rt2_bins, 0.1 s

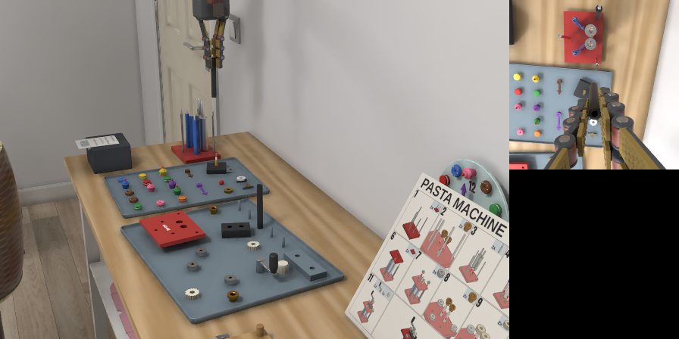R 809 73 304, 0 0 -100, 99 -11 0, 12. Base. Camera -209 -1566 745, 54 76 -37, 81 -58 -1

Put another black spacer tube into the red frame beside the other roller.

0 131 135 125 128 128 129 238 128 128 128
